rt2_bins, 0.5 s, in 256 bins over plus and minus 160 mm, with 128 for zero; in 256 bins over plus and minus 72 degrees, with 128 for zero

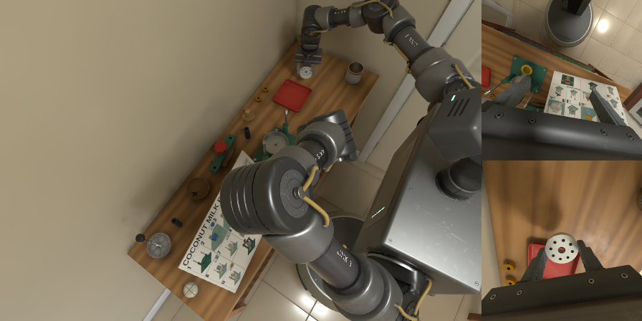R 567 -525 927, 1 0 -100, -94 -33 -1, 56. L 325 24 1207, 0 0 -100, -10 100 0, 110. Base. Camera 256 344 1993, 30 -30 -91, -86 -50 -11

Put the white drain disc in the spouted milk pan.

0 94 214 157 128 128 144 133 128 128 128 128 128 128 0 128 128 128
